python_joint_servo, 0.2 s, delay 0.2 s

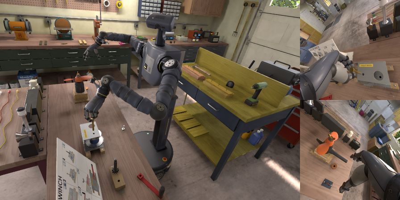R joints 105 96 -94 119 -102 67 -154, 445 -440 293, -1 0 -100, 100 -1 -1, 96, tips 15 -12 123, 21 106 124, 4 106 125, -13 107 122, -28 104 102. L joints 57 46 -52 106 35 -98 71, 584 271 214, 1 -1 -100, -87 -49 0, 11, tips 16 -31 124, 24 -58 125, 6 -56 125, -10 -43 56, -22 -42 51. Torso joints 759. Base. Camera 678 1021 821, -43 -73 -54, -89 45 11
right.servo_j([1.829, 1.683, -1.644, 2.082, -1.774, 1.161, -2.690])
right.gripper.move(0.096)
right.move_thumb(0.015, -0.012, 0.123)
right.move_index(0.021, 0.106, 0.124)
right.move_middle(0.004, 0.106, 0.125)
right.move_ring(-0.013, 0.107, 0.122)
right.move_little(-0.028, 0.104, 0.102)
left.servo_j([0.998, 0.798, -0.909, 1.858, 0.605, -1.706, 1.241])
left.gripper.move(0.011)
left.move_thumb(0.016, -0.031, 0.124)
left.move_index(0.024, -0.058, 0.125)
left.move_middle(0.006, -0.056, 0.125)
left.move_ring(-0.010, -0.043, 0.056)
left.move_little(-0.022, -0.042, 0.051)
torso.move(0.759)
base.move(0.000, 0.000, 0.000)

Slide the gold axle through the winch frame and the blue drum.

left.servo_j([0.978, 0.802, -0.913, 1.860, 0.593, -1.689, 1.248])
left.gripper.move(0.000)
left.move_thumb(0.016, -0.042, 0.121)
left.move_index(0.023, -0.053, 0.123)
left.move_middle(0.005, -0.049, 0.121)
left.move_ring(-0.011, -0.043, 0.056)
left.move_little(-0.021, -0.041, 0.051)
